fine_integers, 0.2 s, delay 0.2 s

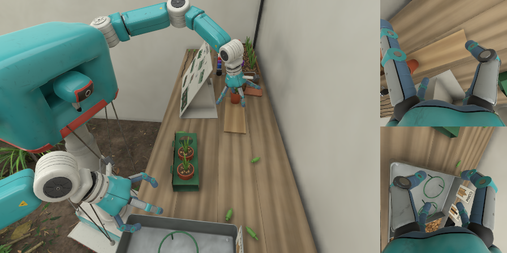R 517 -208 181, 46 40 -79, 88 -18 43, 85, tips 0 -49 123, 50 0 123, 0 49 123, -50 0 123. L 595 393 153, 22 14 -97, 58 -81 1, 102, tips 0 58 123, 96 0 109, 0 -58 123, -92 0 112. Camera 728 -400 656, -32 69 -65, 91 41 -1
51660,-20835,18052,21681,20003,10034,8535,0,-4935,12334,4980,0,12281,0,4940,12322,-4955,0,12317,59526,39339,15295,-29038,-9393,-3854,10203,0,5792,12334,9606,0,10875,0,-5750,12331,-9215,0,11208

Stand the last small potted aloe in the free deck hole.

51640,-20832,18058,21680,20002,10034,8555,0,-4868,12281,4989,0,12324,0,4944,12321,-4939,0,12317,56353,48513,14916,-27889,-11754,-3828,10256,0,5834,12327,9626,0,10865,0,-5786,12326,-9609,0,10816
